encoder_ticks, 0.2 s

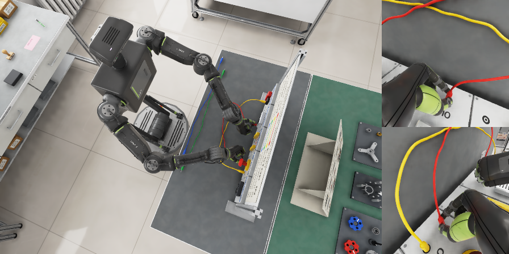R joints 66 27 -64 64 65 -46 -84, 711 -164 74, 77 -23 -60, 1 94 -35, 0, tips 13 36 124, 18 57 126, 6 45 63, -10 43 56, -22 42 51. L joints 80 0 -93 45 54 -60 -67, 706 52 72, 73 54 -43, -1 63 77, 1, tips 13 -34 124, 16 -56 127, 7 -44 64, -10 -43 57, -21 -41 52. Torso joints 439. Base. Camera 605 -412 1290, -17 26 -95, 93 36 -7
2796,2359,1316,2779,2785,1525,1093,0,13,36,124,18,57,126,6,45,63,-10,43,56,-22,42,51,2963,2046,986,2555,2660,1369,1291,1,13,-34,124,16,-56,127,7,-44,64,-10,-43,57,-21,-41,52,439,0,0,2048

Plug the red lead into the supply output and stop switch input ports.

2799,2354,1318,2768,2791,1524,1083,1,16,47,120,18,45,121,6,45,63,-10,43,56,-22,42,51,2962,2040,989,2538,2664,1374,1280,0,15,-50,119,18,-41,122,7,-44,64,-10,-43,57,-21,-41,52,439,0,0,2048
